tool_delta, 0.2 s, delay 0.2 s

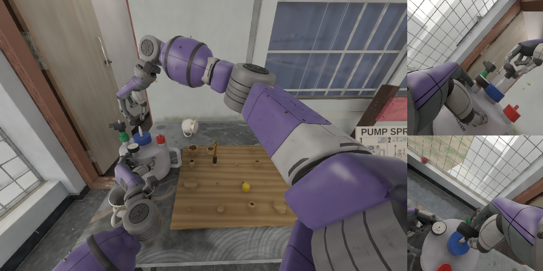R -236 195 454, 4 100 -1, -100 4 -1, 18, tips 14 30 124, 23 63 125, 5 62 126, -10 43 56. L -215 309 375, 8 12 99, 97 21 -10, 42, tips 15 -8 124, 15 -86 125, 6 -44 74, -10 -40 66. Base. Head -48 31. Camera 441, 0 51 86, 100 0 0

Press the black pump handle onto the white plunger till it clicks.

R500501511500500500485t503528489i498486495m500484492r500500500 L497500500500499499499t500500500i498502500m500500500r500500500 B500500500 E500500
